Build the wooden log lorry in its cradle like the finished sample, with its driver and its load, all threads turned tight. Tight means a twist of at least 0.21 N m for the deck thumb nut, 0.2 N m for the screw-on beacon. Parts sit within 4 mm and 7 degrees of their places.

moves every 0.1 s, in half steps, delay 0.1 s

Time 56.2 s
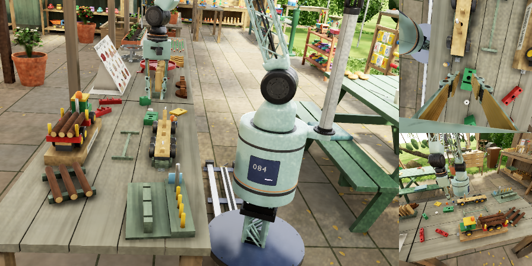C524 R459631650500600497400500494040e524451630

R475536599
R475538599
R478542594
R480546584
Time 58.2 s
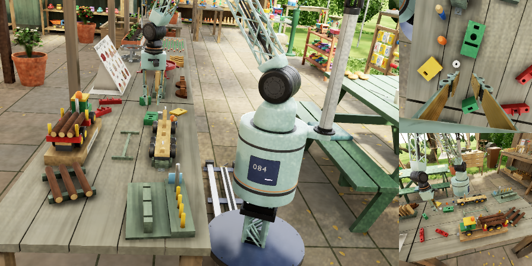C524 R453651687499600500401499485040e507466656

R534502477500482498500
R527508482500488498500
R521512485498492498500
R514516490
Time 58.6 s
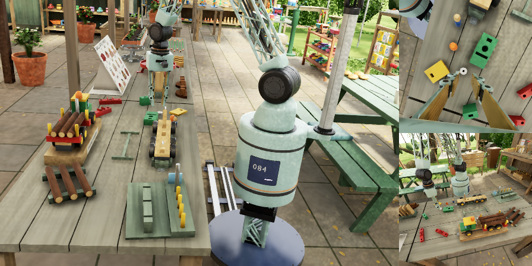C524 R460651682499600501404499471040e511463653

R507516495
R505510497
R500508498
R500504500
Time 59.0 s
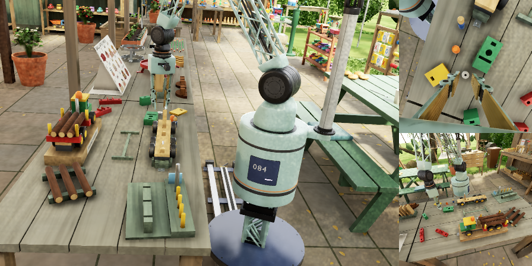C524 R463654681500600500405500470040e509465654

hold
hold
hold
R500512500
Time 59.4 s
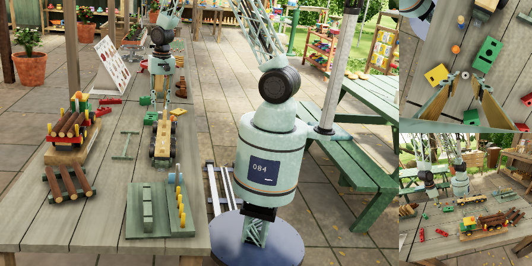C524 R463655681500600500405500470040e509465654

R500522502500502500500
R500528502
R500524500500502500500
R500520500
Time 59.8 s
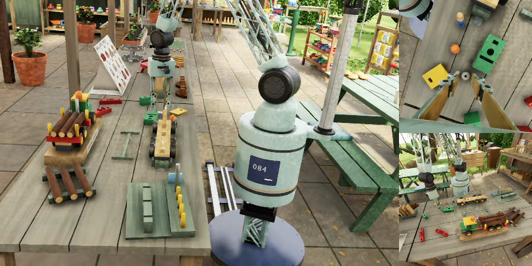C524 R463659681500600500404500471040e506467656

R500514500
R500508500
hold
hold
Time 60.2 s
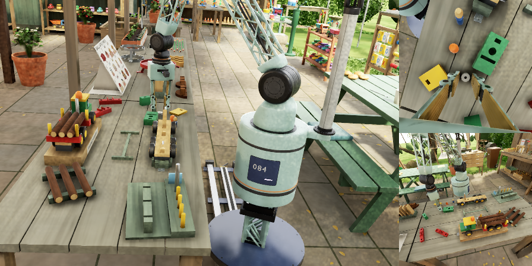C524 R463662681500600500404500471040e503469657

R500500500500500500460
hold
hold
hold
hold
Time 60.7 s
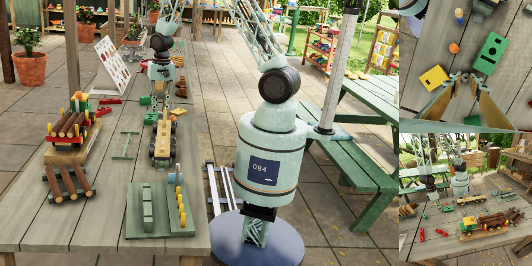C524 R463662681500600500404500471027e503469657

hold
hold
hold
R500482498
R497464493500498500500
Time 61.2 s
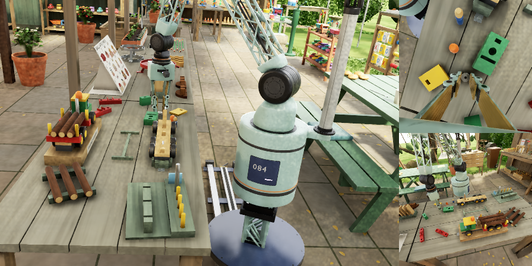C524 R463662681500600500404500471026e503469657

R492444476500492500500
R481436456500484500500
R473442431500474500500
R468458413498468500500
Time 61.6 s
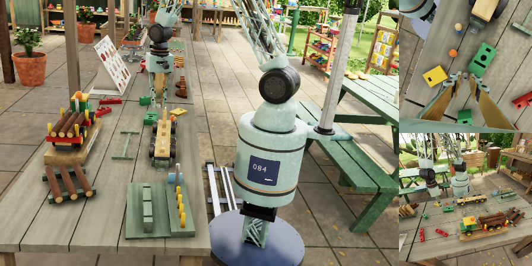C524 R460649674499600501407500463026e510462649

R470474402498464498500
R473482398496462499500
R477490395496462501500
R484492394496464501500
